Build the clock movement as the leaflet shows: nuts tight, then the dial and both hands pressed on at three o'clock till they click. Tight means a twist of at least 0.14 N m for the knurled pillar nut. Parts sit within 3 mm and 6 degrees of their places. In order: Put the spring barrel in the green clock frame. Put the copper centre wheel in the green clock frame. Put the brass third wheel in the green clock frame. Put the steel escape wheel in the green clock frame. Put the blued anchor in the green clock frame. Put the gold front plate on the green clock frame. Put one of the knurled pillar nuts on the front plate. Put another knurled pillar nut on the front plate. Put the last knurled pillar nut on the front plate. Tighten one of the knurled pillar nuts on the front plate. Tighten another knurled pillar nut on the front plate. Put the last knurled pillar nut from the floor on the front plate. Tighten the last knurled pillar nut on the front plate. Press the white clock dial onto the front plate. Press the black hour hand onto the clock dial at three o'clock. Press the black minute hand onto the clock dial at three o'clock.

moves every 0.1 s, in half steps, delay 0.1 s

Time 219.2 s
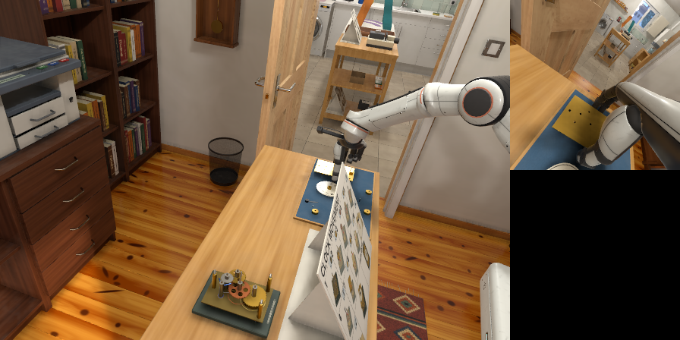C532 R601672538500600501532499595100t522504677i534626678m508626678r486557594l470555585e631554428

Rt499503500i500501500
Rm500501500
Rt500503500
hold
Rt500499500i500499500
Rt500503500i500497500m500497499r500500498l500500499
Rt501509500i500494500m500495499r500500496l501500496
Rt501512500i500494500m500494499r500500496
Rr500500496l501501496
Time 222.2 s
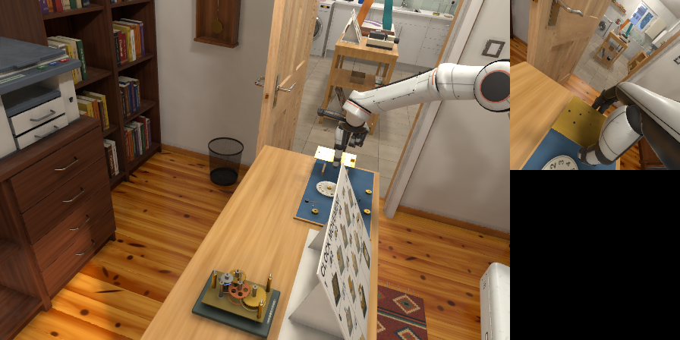C532 R596652532499600502532499595093t521509677i534623678m509623678r485561579l469559572e631541420

R429460427
R428466422
R431474420
R428476417
R429480418497498500500
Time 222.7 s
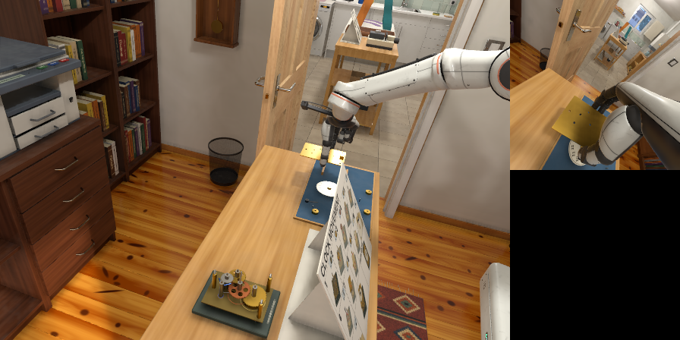C532 R578641512500600502533498595093t521508677i534623678m509623678r485561579l469559572e626531407

R430482415
R433486413
R433488413
R433492410
R438492409
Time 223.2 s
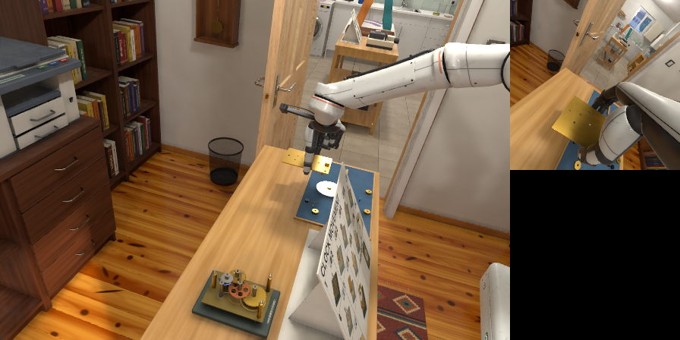C532 R560636489500600502532498595093t521508677i534623678m509623678r485561579l469559572e621526395

R439494408
R441494407
R444496407
R447498404497498500500
R449500405
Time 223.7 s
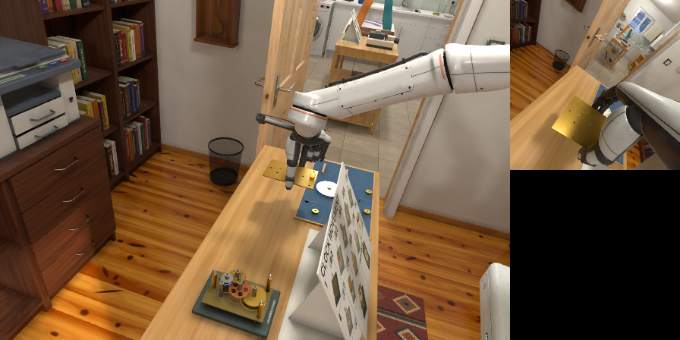C532 R544633463500600502532498595093t521508677i534623678m509623678r485561579l469559572e615524384

R449500405
R450502402
R455504403
R457506401
R457506398
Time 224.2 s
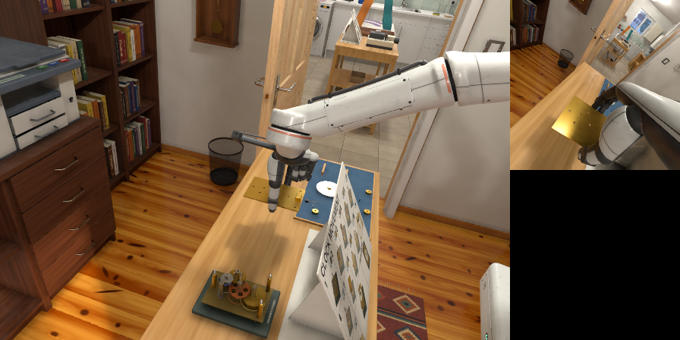C532 R531633437500600502531498595093t521508677i534623678m509623678r485561579l469559572e610525374

R460508402497498500500t502513500
R461510403
R463512402
R463514402
R465520402
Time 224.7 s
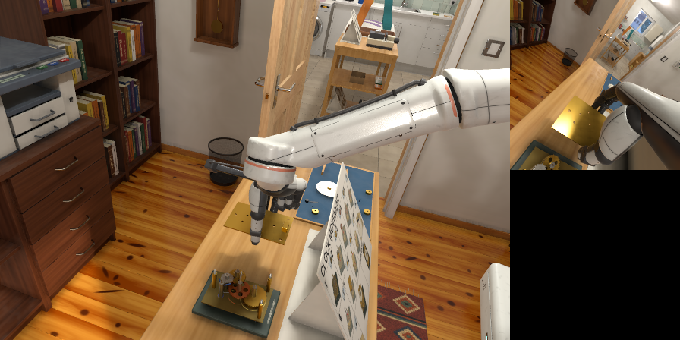C532 R520635408500600502531498595093t522508677i534623678m509623678r485561579l469559572e605528363

R467524404
R472530423t499513500i499493500
R480536449
R488536476
R495528494
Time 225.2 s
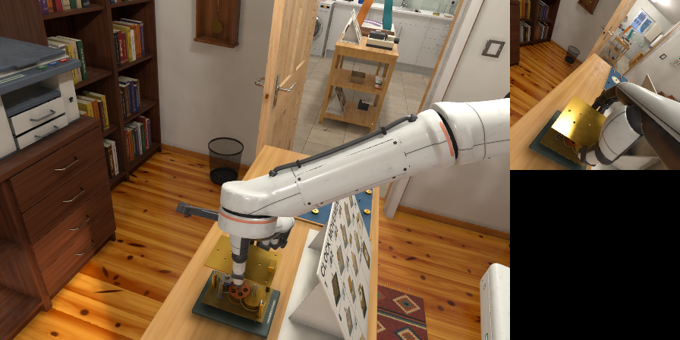C532 R513642385500600502531498595093t522508677i534623678m509623678r485561579l469559572e598535354

R498516504
hold
hold
hold
hold
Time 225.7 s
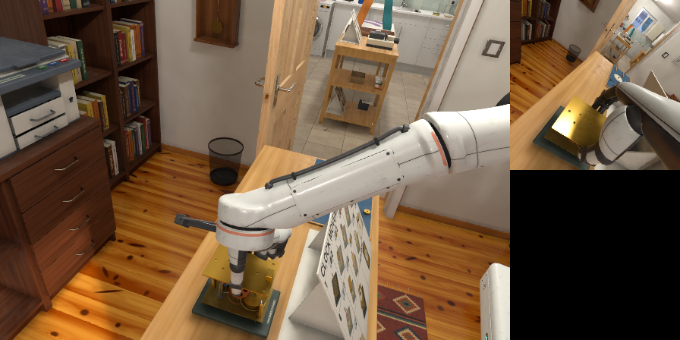C532 R512646384500600501531499595093t521508677i534623678m509623678r485561579l469559572e597536353

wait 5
R498504507499498498500
R496508508498498497500
R495512507
R497512505
R500512503
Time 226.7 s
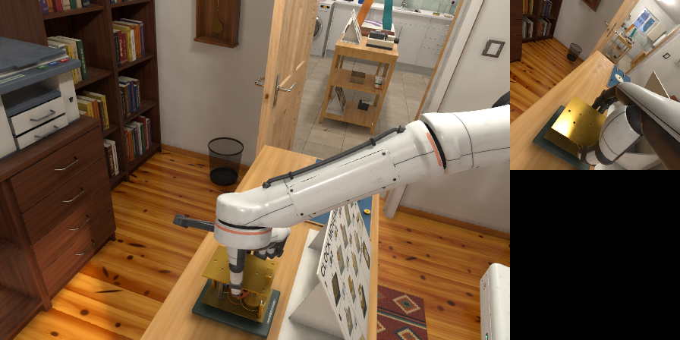C532 R512647385501600500530500595093t521508677i534623678m509623678r485561579l469559572e596538354

R500512503
R498512501
R497510502
hold
R500502503
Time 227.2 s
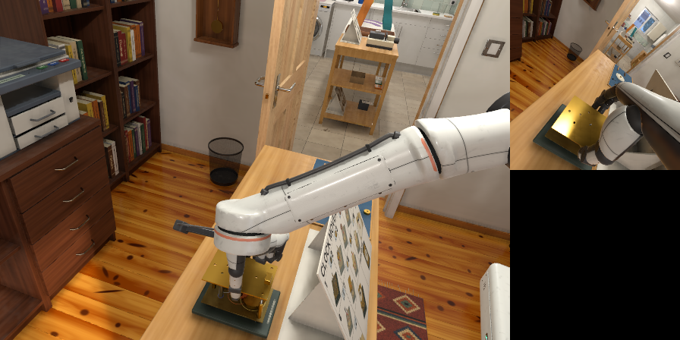C532 R512650385501600500530500595093t521508677i534623678m509623678r485561579l469559572e595539354

R500500503
hold
hold
R497508502
R500514503
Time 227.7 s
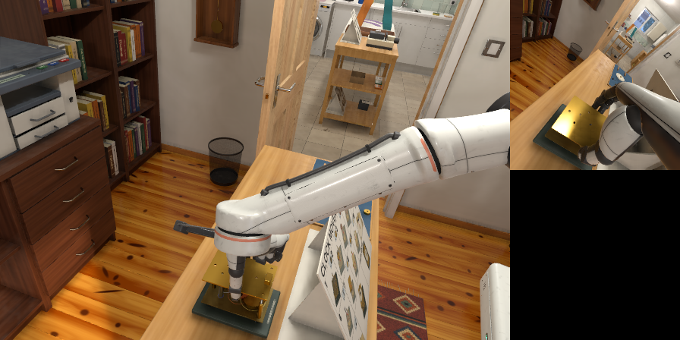C532 R512650385501600500530500595093t521508677i534623678m509623678r485561579l469559572e595539354

R500516503
R498514501
R498512501
R500510503
R498510504
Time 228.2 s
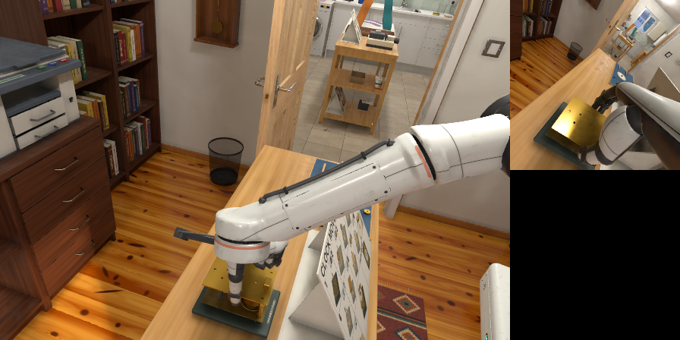C532 R512654385501600500530499595093t521508677i534623678m509623678r485561579l469559572e594540354

R497510502
hold
hold
R500500503
hold
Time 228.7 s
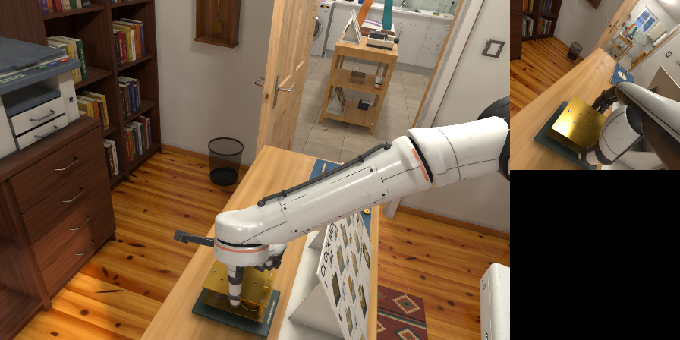C532 R512656385501600500530500595093t521508677i534623678m509623678r485561579l469559572e593541354

hold
hold
R498504504
R498508504
R500510503
R500508503
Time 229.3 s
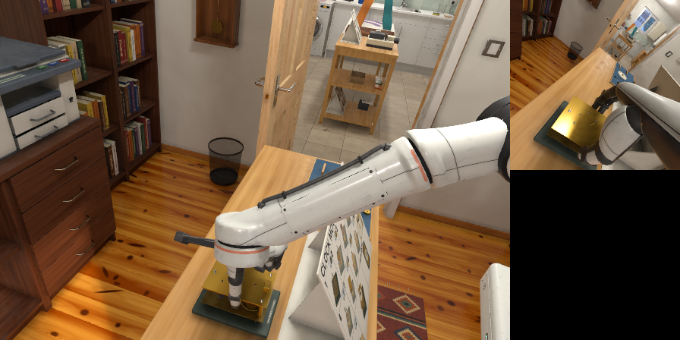C532 R512657385501600500530500595093t521508677i534623678m509623678r485561579l469559572e593541354

hold
R498504504500500500500
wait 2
R500504503t500510500i500496500m500496499
Rt500503500i500499500m500499500
Rt500499500i500501500m500501500
Rt500499500i500502500m500502500
Rt500499500i500502500m500502500
R497504502t500498500i500503500m500503500
Rt500494500i500507500m500507500r500499502l500499502
Rt500492500i500508500m500508500
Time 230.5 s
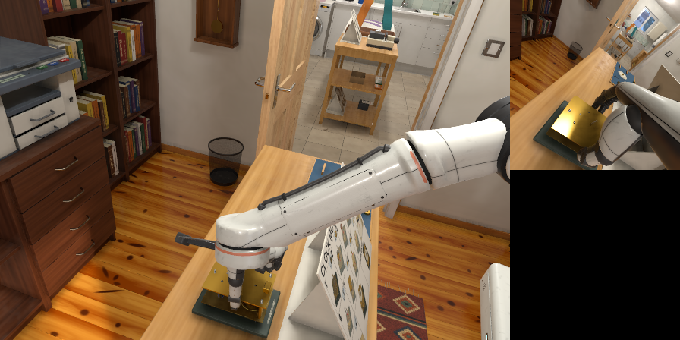C532 R512657385501600500530499595098t521505677i534625678m509625678r485561579l469559572e593542354

Rt500495500r500497509l501497507
Rt500499500r500498506l501498504
Rr501496506l501498508
Rr501498505
R498498501l501499506
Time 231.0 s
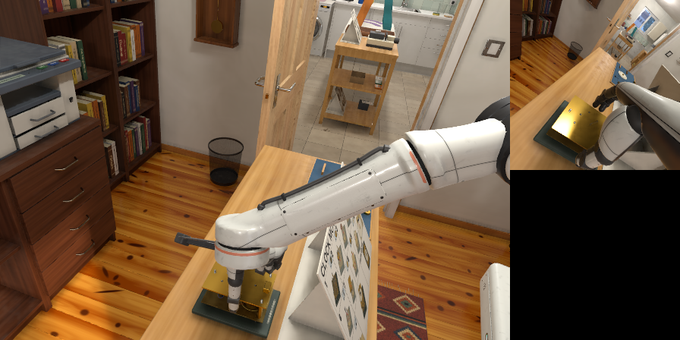C532 R512657385501600500530499595113t521499677i534633678m509633678r486557587l469556579e593542354

R498480501r500500503
R500460503r499501502
R498450504r499501502
R498454504
R497472502
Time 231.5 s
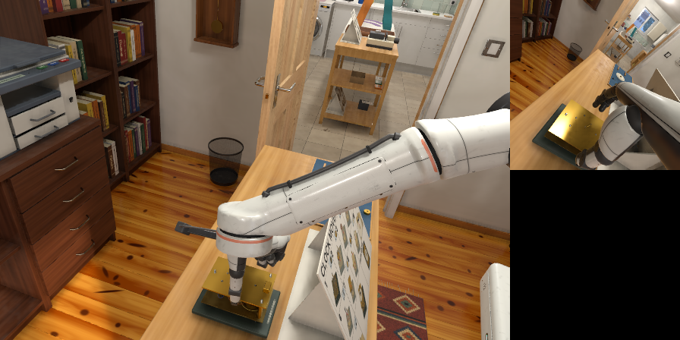C532 R512650385501600500530500595112t521499677i534633678m509633678r486556593l470555585e595538354

hold
hold
hold
hold
Rt500499500i498503501m499492499
Rt500494500i494508501m498463487
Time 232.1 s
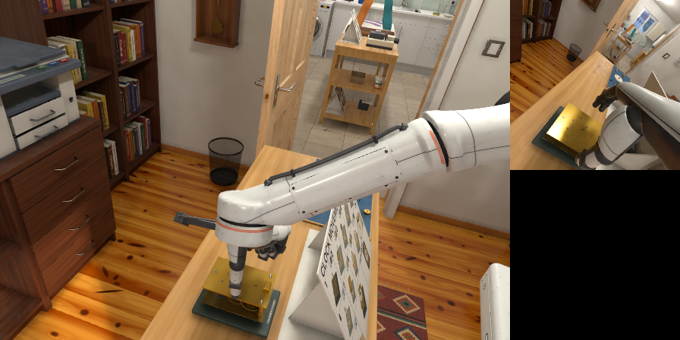C532 R512646385501600500530499595112t521499677i534633678m509633678r486557593l470555585e596537354

Rt500489499i491511499m498442463
Rt501487499i491511498m500442443
Rt500491499i493507498m502466444
hold
Rm501498487
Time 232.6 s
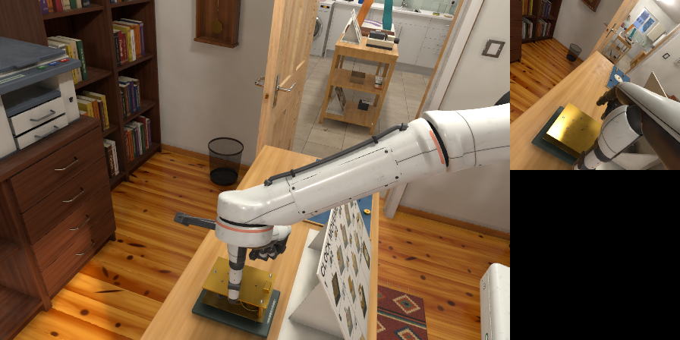C532 R512646385501600500530499595100t522485675i523648676m508564621r486557593l470555585e596537354

Rm501500495
R498500504t500502501i500497501
R504488512503502498500t500508501i500492501m500500498
R512474524505504496500t500511501i500488501
R525468547509508493500t500513501i500488500
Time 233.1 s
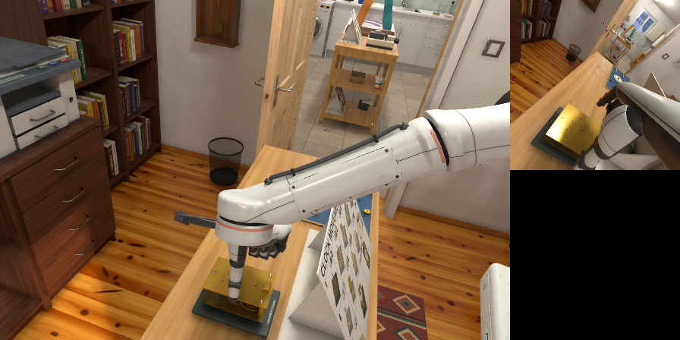C532 R513644386502600501530498595095t521486676i521643678m509562606r486557593l470555585e597536354

R538472570516512488500i500489500
R543482583517514486500i500488500
R543490589516514485500i500488500
R541496593516514485500t500502498i500489500
R536500597513514484500t500508499i500488496
